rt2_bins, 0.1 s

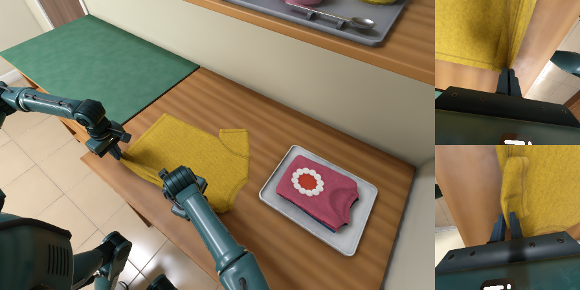R 422 -158 831, 15 1 -99, 97 20 14, 12. L 395 177 839, 0 1 -100, -99 -11 0, 2. Base. Camera 261 -371 1492, 47 37 -81, 61 -80 -1

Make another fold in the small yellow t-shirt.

0 128 128 128 128 128 128 214 128 128 128 128 128 128 255 128 128 128
